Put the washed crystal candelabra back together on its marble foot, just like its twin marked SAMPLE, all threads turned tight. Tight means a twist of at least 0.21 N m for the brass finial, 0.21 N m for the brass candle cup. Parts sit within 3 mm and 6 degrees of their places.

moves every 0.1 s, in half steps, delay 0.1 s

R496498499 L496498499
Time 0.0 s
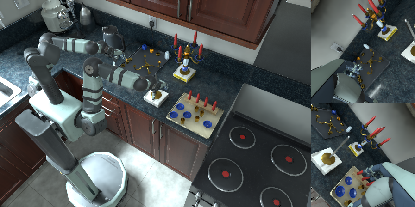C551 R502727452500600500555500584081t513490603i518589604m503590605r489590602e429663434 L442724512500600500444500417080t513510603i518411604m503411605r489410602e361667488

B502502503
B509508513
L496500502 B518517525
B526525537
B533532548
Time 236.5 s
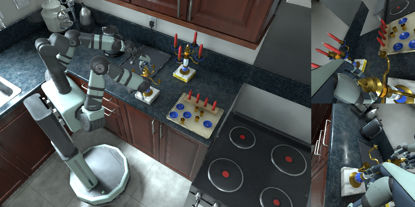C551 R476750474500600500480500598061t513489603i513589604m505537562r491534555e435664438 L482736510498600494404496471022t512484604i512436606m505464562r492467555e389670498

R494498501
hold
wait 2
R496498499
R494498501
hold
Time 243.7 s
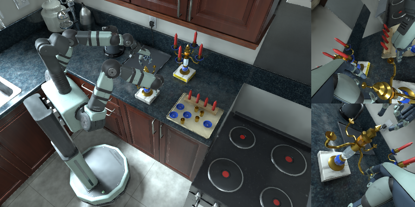C551 R499750480500600500506500600061t513489603i513588604m505537562r491534555e447669438 L482724509498600495404496471022t512485604i512436606m505463563r492467555e387668497

Lt500520500i504480499m499465539
Lt500519498i505485498m500451531
Li505491499m502459514
Lt500506498m501482503
Lm501492499
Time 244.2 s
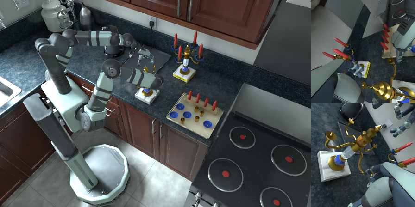C551 R499750480500600500506500600061t513489603i513588604m505537562r491534555e447669438 L482724509497600495404496471078t512507604i518414605m505418606r492467555e387668497

Li500498499
hold
Lm500499500
hold
hold
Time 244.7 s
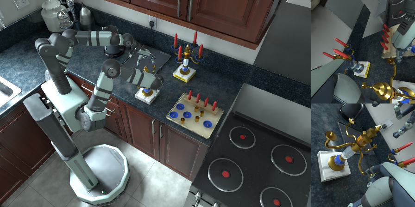C551 R499750480500600500506500600061t513489603i513588604m505537562r491534555e447669438 L482724509498600495404496471080t512510603i520411604m505410605r492467555e387668497

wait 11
L496500499t500494501i500505501m500502500
L496502499500502500500t500490501i500509501m500505500
L496506499500504500500t500488501i500511501m500508500
L497508501500506500500t500488500i500511500m500510500
L496510502500506500500t500489500i500511500m500511500
L494510501500506500500t500493500i500511500m500511500
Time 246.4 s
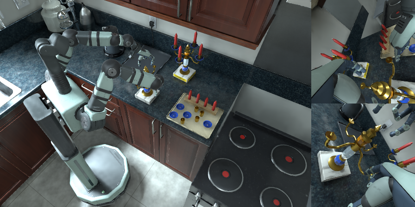C551 R499750480500600500506500600061t513489603i513588604m505537562r491534555e447669438 L482726509497600495403496474060t512496604i519425605m505420605r492467555e387668497

L496510499500506500500t500493500i500506500m500511500
L496510499500506500500t500494500i500505500m500505500
L496510499500504500500t500496500m500505500
L497510501500504500500m500502500
L497508501500506500500t501489499i500506500m500507499r500499499
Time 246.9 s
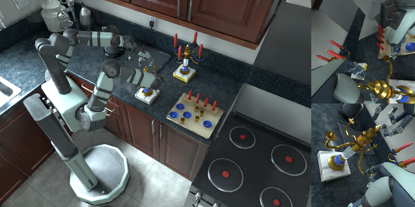C551 R499750480500600500506500600061t513489603i513588604m505537562r491534555e447669438 L482729509497600495402496479040t512486604i519435605m505433605r492467555e387669499

L496508499500506500500t500499500i501500500m500502500r500500501
L496510499498506499500t500502500r500500501
L496510499498506499500i500497500
L496510499500506500500
L496510499501506498500
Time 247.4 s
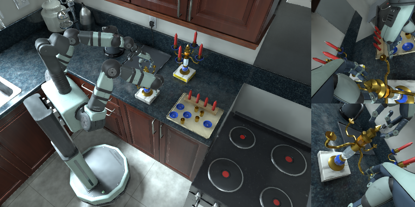C551 R499750480500600500506500600061t513489603i513588604m505537562r491534555e447669438 L482732509497600495401496484037t512485604i520435605m505435605r492466556e387669501

L496510499501506498500
L497510501500506500500
L497510501500506500500
L497510501500506500500
L496508499500506500500
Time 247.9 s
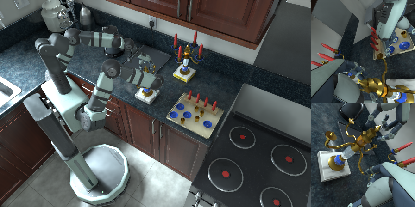C551 R499750480500600500506500600061t513489603i513588604m505537562r491534555e447669438 L482735509497600495401496490038t512486604i520435605m505435605r492466556e388670502

L496508499
L496506499500504500500
L497504498
hold
hold
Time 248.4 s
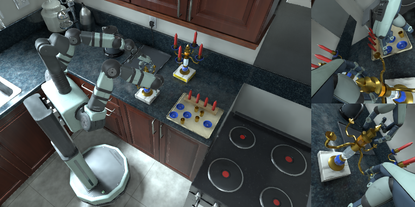C551 R499750480500600500506500600061t513489603i513588604m505537562r491534555e447669438 L482737509496600495400496493038t512486604i520435605m505435605r492466556e388670503

hold
Lt500497500i500503500m500503500
Lt500493500i500507500m500507500
Lt500490500i500510500m500510500
Lt500495500i500505500m500505500
Lt501493499m500502499r500500499
Lt502480494i499507497m500508496r500500497
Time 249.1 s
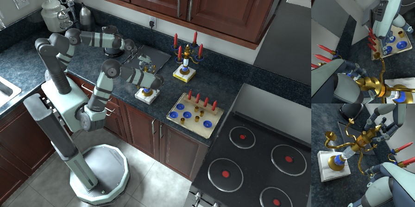C551 R499750480500600500506500600061t513489603i513588604m505537562r491534555e447669438 L482737509496600495400496493025t513480604i520443605m505442605r492466556e388670503

L497498501t503469487i498514495m499514493
Lt503469487r500500497
Lt503471488i498514495m499515494r500500498
Lt502470487i498515495r500500498
L498496503500508500500t502469486m500516494r500500498
L498496503500522500500i499515495r500500498
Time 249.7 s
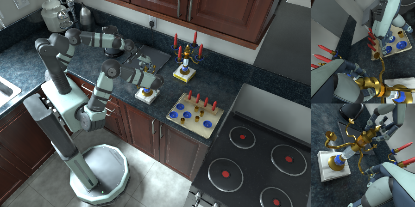C551 R499750480500600500506500600061t513489603i513588604m505537562r491534555e447669438 L482737509496600495400496494021t513477604i519444604m504443604r492466551e388670503

L498496503500530500500r500500498
L498496503501534498500
L498496503501536498500r500499498
L499498502500536500500
L499498502500530500500
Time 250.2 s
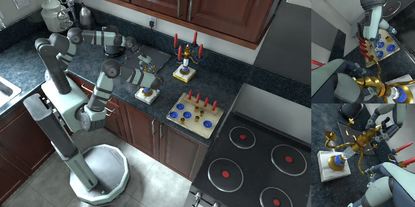C551 R499750480500600500506500600061t513489603i513588604m505537562r491534555e447669438 L482737509495600497403496522021t516477604i520444605m504444605r492466548e389673508

L499498502500522500500t498468486r500499499
L499498502500516500500
L497498501500514500500
L497498501500512500500
L497498501500512500500t498468486m501514494
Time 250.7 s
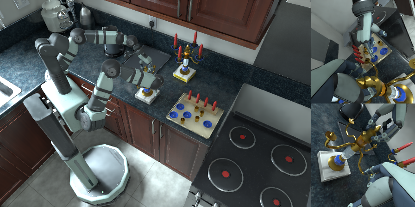C551 R499750480500600500506500600061t513489603i513588604m505537562r491534555e447669438 L482737509495600498408496538021t515478604i520444605m504445605r492464547e391676512

L497498501500512500500
L497498501500512500500
L498498499500512500500
L497498498500512500500t497469486
L497498498500514500500
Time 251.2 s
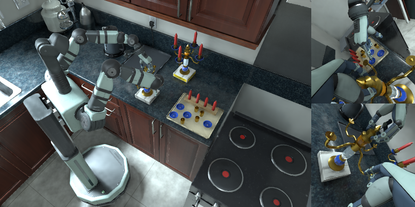C551 R499750480500600500506500600061t513489603i513588604m505537562r491534555e447669438 L482737510495600498412496547021t515478604i521444605m505444605r492464547e392678514

L498498499499514502500
L498498499499518502500
L498498499500526500500
L498498499500532500500
L498498499500534500500
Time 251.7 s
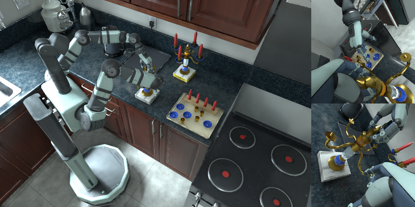C551 R499750480500600500506500600061t513489603i513588604m505537562r491534555e447669438 L482737510495600499422497562021t514478604i521444605m505444605r492464547e395681517

L498498499502530501500t497469486m500513494
L498498499502522501500
L497498498500516500500
L497498498500514500500
L498498499499514502500
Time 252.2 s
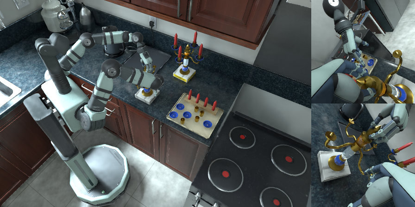C551 R499750480500600500506500600061t513489603i513588604m505537562r491534555e447669438 L482737510495600500436497577021t514478604i521444605m505444605r492464547e399688519

L498498499499512502500
L497498498502512501500
L498498496502512501500
L497498498500514500500
L497498498500514500500
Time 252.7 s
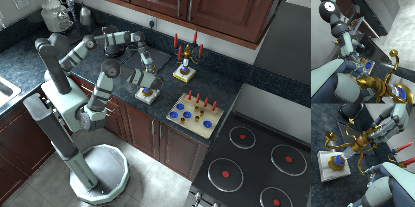C551 R499750480500600500506500600061t513489603i513588604m505537562r491534555e447669438 L482737510494600501445496583021t514478604i521444605m505444605r492464547e401692520

L497498498502512501500
L497498498502512501500
L497498498500510500500t496468485
hold
hold
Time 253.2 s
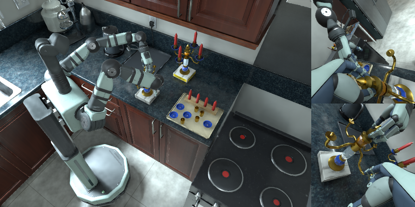C551 R499750480500600500506500600061t513489603i513588604m505537562r491534555e447669438 L482737510494600501453496588021t514477604i521444605m505444605r492464547e404697520

Lt498476491i498512497m500510496
Lt499491498i499504499m500504499
Lt501500500i500499500m500499500
Lt500501500
Lm500499500
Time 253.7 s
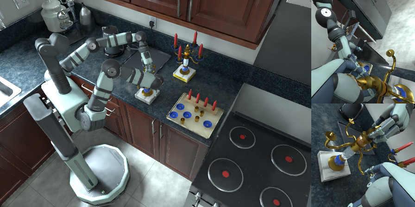C551 R499750480500600500506500600061t513489603i513588604m505537562r491534555e447669438 L482737510494600501453496588024t514480605i521442605m505443605r492464547e404697520

Lt499500500i500499500m500499500
Lt499502499i500497500m500497500
Lt499507499i500493500m500493500r500501502
Lt499508499r500501504
Lt499504500i499496500r500502505
Li499499500r500501505
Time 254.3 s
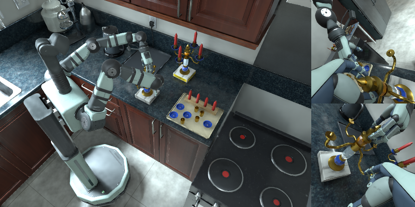C551 R499750480500600500506500600061t513489603i513588604m505537562r491534555e447669437 L483737510494600501453496588036t513486604i521436605m505437605r492465549e404697520

Lr500500504
Lt500499500r500500503
L494498498
hold
hold
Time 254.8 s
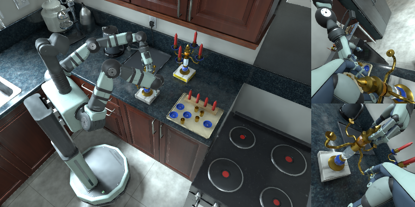C551 R499750480500600500506500600061t513489603i513588604m505537562r491534555e447669438 L482737510494600501453496588038t513487604i520435605m505436605r492466555e404697520

hold
L496500499500484500500
L496500499500464500500
L493496500500450500500
L493496500501440498500
